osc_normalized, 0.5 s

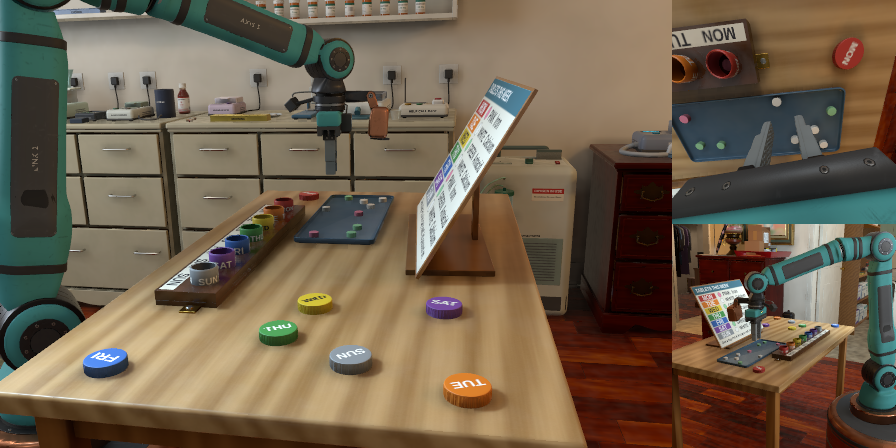R 608 250 857, -1 0 -100, 17 99 0, 31. Camera 489 -1068 1091, 9 96 -26, 99 -10 -3

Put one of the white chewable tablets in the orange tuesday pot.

[0.311, 0.169, -0.255, 0.000, 0.000, 0.000, 0.45]
